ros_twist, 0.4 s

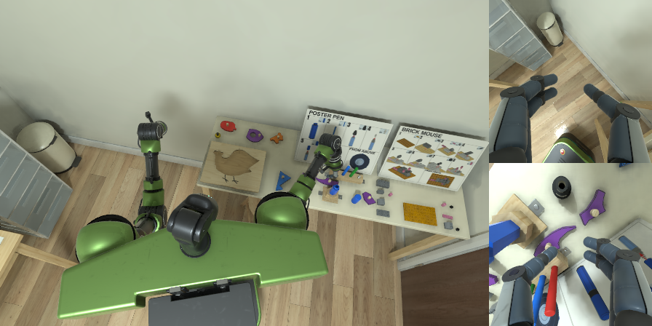R 451 -617 844, 8 5 -100, 82 57 10, 39, tips 0 -28 146, 12 28 147, -12 27 147. L 697 220 993, 41 49 -77, 49 -83 -27, 39, tips 0 29 145, 12 -27 146, -12 -27 146. Base. Camera -128 -58 2176, 45 -11 -88, -16 -99 4

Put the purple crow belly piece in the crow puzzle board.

right_twist: {linear: {x: -0.058, y: -0.066, z: -0.054}, angular: {x: -0.06, y: 0.10, z: 0.46}}
right_gripper: {position: 0.039}
right_thumb: {thumb_x: 0.000, thumb_y: 0.000, thumb_z: 0.000}
right_index: {index_x: 0.000, index_y: 0.000, index_z: 0.000}
right_middle: {middle_x: 0.000, middle_y: 0.000, middle_z: 0.000}
left_twist: {linear: {x: 0.000, y: 0.000, z: 0.000}, angular: {x: 0.00, y: 0.00, z: 0.00}}
left_gripper: {position: 0.039}
left_thumb: {thumb_x: 0.000, thumb_y: 0.000, thumb_z: 0.000}
left_index: {index_x: 0.000, index_y: 0.000, index_z: 0.000}
left_middle: {middle_x: 0.000, middle_y: 0.000, middle_z: 0.000}
cmd_vel: {linear: {x: 0.000, y: 0.000}, angular: {z: 0.000}}
